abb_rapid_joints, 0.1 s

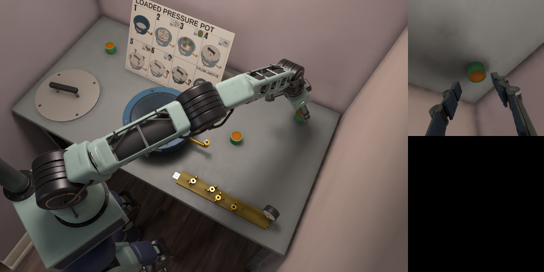R joints 18 70 24 52 -38 40 28, 803 -119 85, 40 -11 -91, 28 96 1, 64. Torso joints 402. Camera 124 -408 1072, 30 37 -88, 78 -62 0
MoveAbsJ [17.9,69.6,24.4,52.1,-38.1,40.1,27.7], vmax, fine, tool0;
g_MoveTo 63.8;
Set_torso [402.0];

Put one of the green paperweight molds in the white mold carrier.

MoveAbsJ [17.6,69.8,24.0,52.4,-38.3,39.1,28.2], vmax, fine, tool0;
